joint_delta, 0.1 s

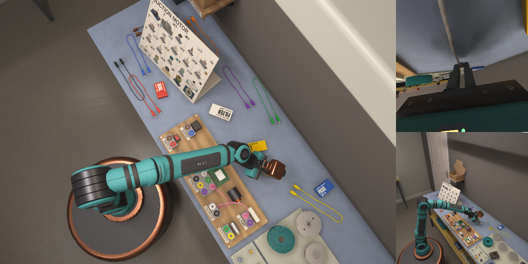R joints 39 8 112 -63 36 88, 580 -562 38, 11 -76 -64, 99 15 0, 11. Base. Camera 328 -370 1268, 18 14 -97, 57 -82 -1

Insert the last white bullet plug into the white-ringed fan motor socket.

R499493426667639417489 B500500500
